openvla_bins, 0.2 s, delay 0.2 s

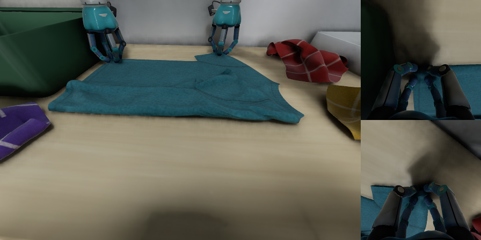R 145 -251 466, 0 71 70, 94 23 -24, 19, tips 0 -15 124, 17 0 123, 0 17 123, -18 0 123. L -218 -203 418, 0 71 71, 75 -46 47, 22, tips 0 17 123, 18 0 123, 0 -18 122, -19 0 123. Base. Head -8 45. Camera 966, 0 -71 -71

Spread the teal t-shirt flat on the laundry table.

128 128 128 128 128 128 0 128 131 128 125 128 128 128 126 128 131 128 127 128 128 128 128 128 128 19 128 126 128 126 128 128 128 130 128 130 128 128 128 128 128 128 128
